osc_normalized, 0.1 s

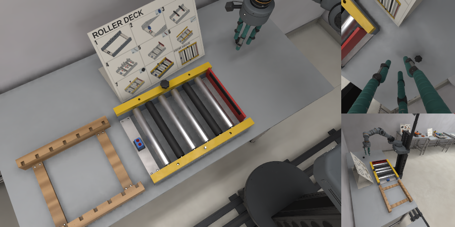R 657 101 980, 0 0 -100, 100 6 0, 45. Base. Camera 240 696 1783, 32 -23 -92, -49 -87 5

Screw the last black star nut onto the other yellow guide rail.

[0.016, -0.013, -0.010, 0.000, 0.000, 0.106, 0.22, 0.000, 0.000, 0.000]
